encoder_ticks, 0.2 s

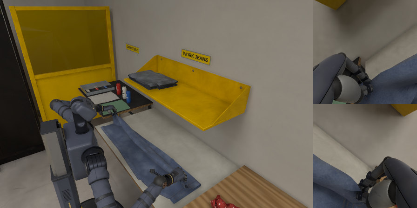R joints -5 59 8 120 52 -38 12, 541 -350 857, 50 13 -85, 83 21 52, 0, tips 17 34 125, 22 49 125, 8 49 126, -13 47 121, -27 49 110. L joints 70 121 -92 116 163 0 -72, 402 566 884, 51 4 -86, -85 -8 -52, 0, tips 17 -41 124, 20 -55 127, 2 -47 125, -12 -47 122, -28 -49 109. Torso joints 560. Base. Camera -12 -1075 1832, 41 79 -45, 89 -46 1
1991,2722,2135,3408,2638,1611,2185,0,17,34,125,22,49,125,8,49,126,-13,47,121,-27,49,110,2840,3425,1003,3371,3908,2050,1227,0,17,-41,124,20,-55,127,2,-47,125,-12,-47,122,-28,-49,109,560,0,0,2048

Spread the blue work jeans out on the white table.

1995,2724,2133,3405,2640,1611,2184,0,18,66,110,18,31,117,5,40,121,-13,46,122,-27,50,110,2811,3393,1033,3347,3910,2060,1241,0,19,-70,110,20,-34,117,5,-39,121,-12,-47,122,-28,-50,109,560,0,0,2048
